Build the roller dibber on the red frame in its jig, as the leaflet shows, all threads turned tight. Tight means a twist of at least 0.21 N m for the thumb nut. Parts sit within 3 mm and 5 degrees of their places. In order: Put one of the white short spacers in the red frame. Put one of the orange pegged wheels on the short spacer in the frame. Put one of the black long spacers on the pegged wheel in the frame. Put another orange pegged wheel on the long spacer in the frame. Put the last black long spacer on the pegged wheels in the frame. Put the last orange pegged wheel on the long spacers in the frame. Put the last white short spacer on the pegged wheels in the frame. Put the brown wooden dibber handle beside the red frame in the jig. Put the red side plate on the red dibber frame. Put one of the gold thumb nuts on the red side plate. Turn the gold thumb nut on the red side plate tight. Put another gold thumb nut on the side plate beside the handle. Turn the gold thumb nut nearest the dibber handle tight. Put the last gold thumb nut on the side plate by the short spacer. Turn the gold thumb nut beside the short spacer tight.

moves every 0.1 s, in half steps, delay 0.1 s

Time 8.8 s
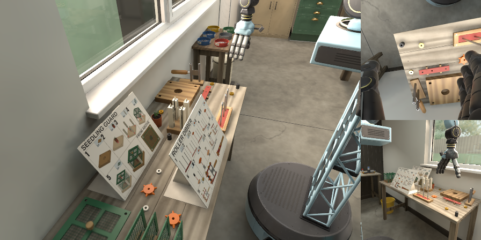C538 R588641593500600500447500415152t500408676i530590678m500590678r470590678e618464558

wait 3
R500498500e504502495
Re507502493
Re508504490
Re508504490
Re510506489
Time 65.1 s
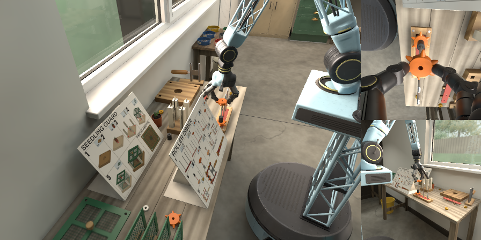C538 R550672510504599513406500533041t500467676i530613666m500531678r470612667e604502494

R500512500t500505499i500496502m500494499r500494504
R500526500t500504499m500496499r500497502
R500544500t500503499r500502499
R500560500t500502500i500503498m500497500r500505497
R500572500t500503499i500504498m500494499r500505496
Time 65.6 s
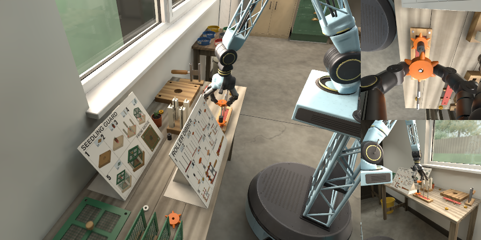C538 R550675510504599513406500533041t500467676i530609669m500531678r470607670e599505494

R498570501t500499500i500515489m500502500r500515488
R500552500i500513490r500513490
R500536500m500504501r500509494
R500518500t500495500m500505500r500504497
R501508502t500491500m500508500
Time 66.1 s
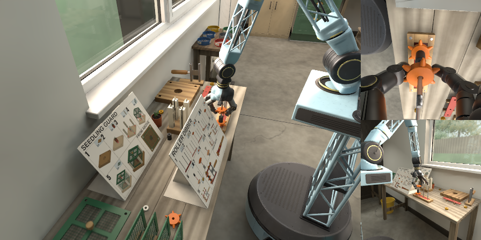C538 R550692510505599513406500533039t500467676i530623659m500530677r470622659e586515493

Rt500491500m500508500
Rt500495500
hold
hold
R500468500t500502500m500499500
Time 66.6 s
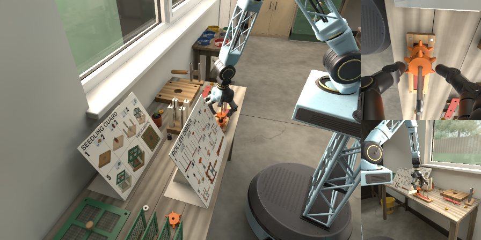C538 R550693510504599513406500533057t500459676i530624657m500539678r470624657e585516493

R500434500t500505500m500495500
R503406501t500508500m500492500
R502398499t500501500m500499500
R497406499t500504499i500499500m500495499r500498501
R493424500498496497500t500501500i500500499m500499500r500500499
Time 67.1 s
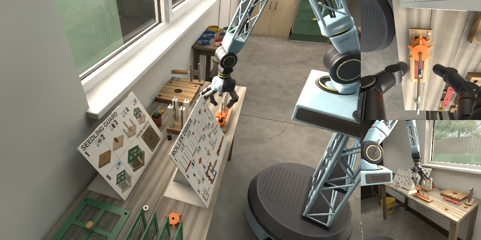C538 R550676510504599514406499533046t500464676i530624657m500533678r470625657e600504493

R479442504498486494500t500504500i500501499m500496500r500501499
R461454506497472492500t500504501m500497501e513496520
R435462506496456491500t500504500m500496500e491508530
R416470506497442488500t500504499i500498502m500494499r500498502e472520534
R400478503495428484500t500501500i500500501m500499500r500500501e454534539
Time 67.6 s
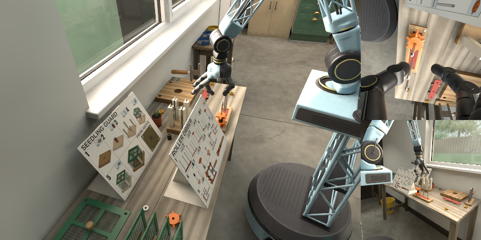C538 R544661511506599513402503518039t500467676i530625656m500530678r470625656e609500497

R390484499492418484500t500503499i500499501m500497499r500499501
R384492494489414483500t500500501i500500499m500501501r500500499
R386500485489412483500r500501499
R388508474489408483500i500504496r500505496
R391514468488408484500i500503497
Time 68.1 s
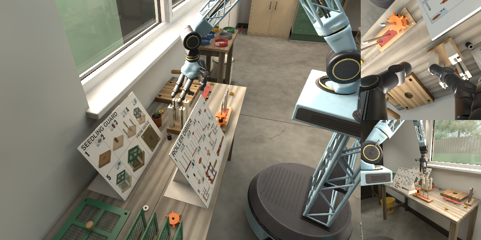C538 R513656509512598513421517442035t500470676i530621661m500527678r470621660e592513508

R396520460486410485500i500503497r500502498
R402528454486412485500i500503497
R410534448486416485500i500503497
R418542446487424487500i500503497
R432548449486432490500i500503497
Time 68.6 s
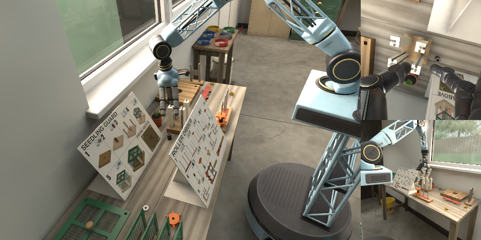C538 R486662498518598512493514401035t500469676i530619662m500528678r470625656e571536513

R446552454487442491500i500503497
R462556463491454494500i500503497
R473560472493466497500
R486562483494478499500i500505496
R500564496497486499500i500506495
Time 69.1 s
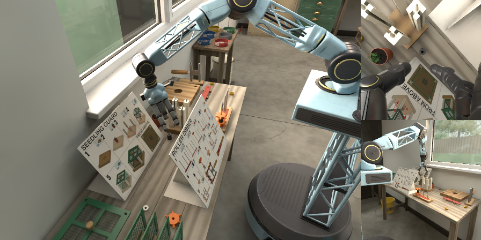C538 R473674487521597512540503408035t500469676i530616665m500528678r470625656e557557510

R511576502i500506495
R518584505i500505496e489538516
R518576510i500505496e492534517
R514554510i500505496
R507528503
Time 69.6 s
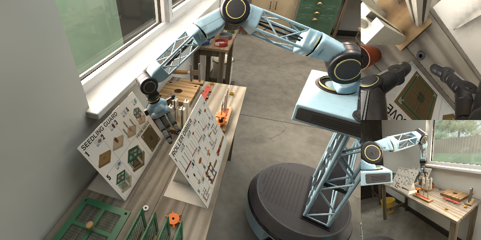C538 R475696487522597512548501412035t500469676i530622659m500528678r470625656e553568512

R503508501
hold
hold
hold
hold
R504516502
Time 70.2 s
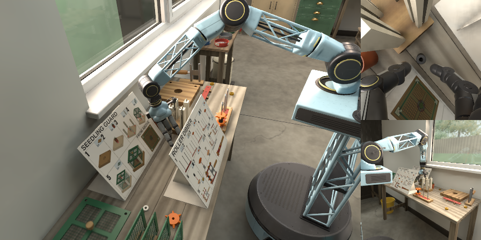C538 R476700487521597512548501412035t500469676i530625657m500528678r470625656e552569512

R508532505
R509538503
R509534503
R508530502
R507526503t500503500m500498500
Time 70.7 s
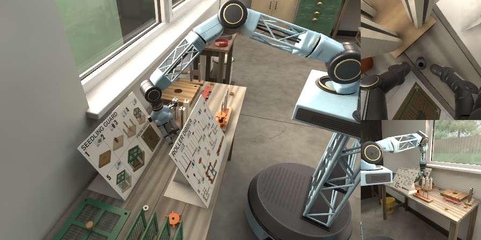C538 R478707488521597512548501412035t500469676i530625657m500528678r470625656e551572512

R504516502t500506500m500495500
R501508502m500495500
Rt500506500m500494500
Rt500503500m500498500
Rt500504498i500498501m500494498r500498502
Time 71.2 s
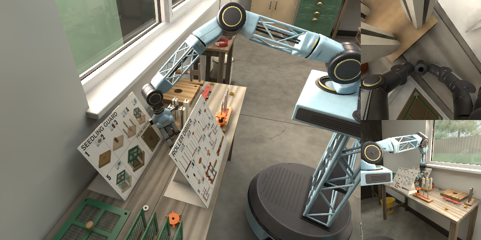C538 R478711488521597512548501412024t500475676i530625657m500522678r470625656e551574513

Rt500507497i500494505m500489496r500494506
Rt500510496i500493506m500485494r500493506
R501498502i500492506m500486495r500491507
R500494500i500492506r500491507
R499482498i500492506r500494504
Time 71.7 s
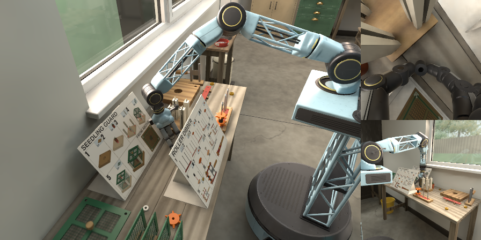C538 R478711489521597512548501412018t500478675i530617663m500519677r470615665e551574513

R495468496i500492505
R490442495i500492505r500499500
R483420492i500492505r500502499
R485414491500502500500i500492505
R491418494500506500500i500492504
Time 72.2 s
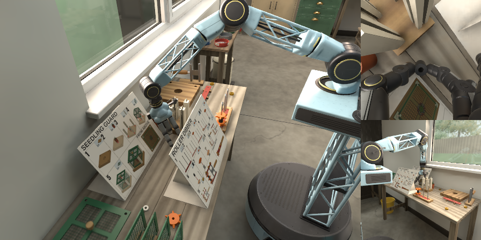C538 R476699487521597512548501412018t500478675i530605671m500519677r470604673e553568512

R503422501501516502500
R518422505500526504500e533438514
R535420511501538509500i500497501e547422522
R551418517502550511500
R566420522502560511500
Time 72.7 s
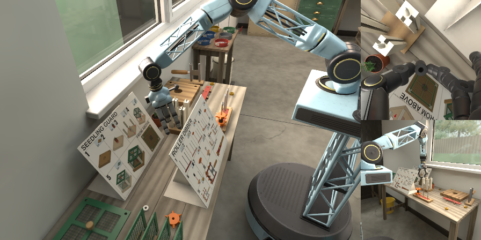C538 R477680487519598510534503406018t500478675i530597675m500519677r470607671e561552514

R573424525501566509500
R580432529498572508500
R583436530497574509500
R589440531495578508500
R593446533496580505500
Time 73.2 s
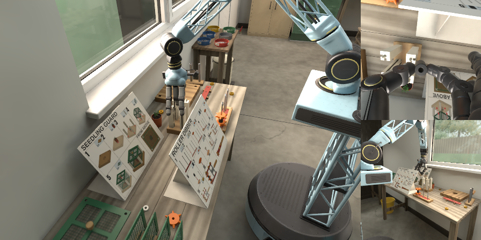C538 R498659494510599500468504405018t500478675i530595676m500519677r470607671e584524517

R598452537493584504500
R604456536491588504500
R609464540488590500500
R608472538487590499500
R600486538486586497500
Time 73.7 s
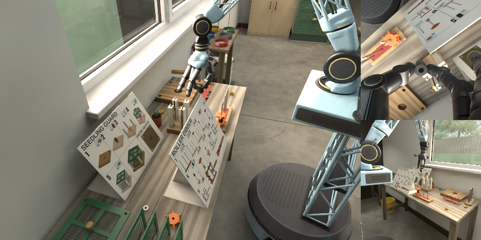C538 R524646504501599489410496456018t500478675i530595676m500519677r470607671e612502513

R594498535485576495500
R580512529487564494500
R565524523488552496500
R547538517491538497500
R532550513494524494500
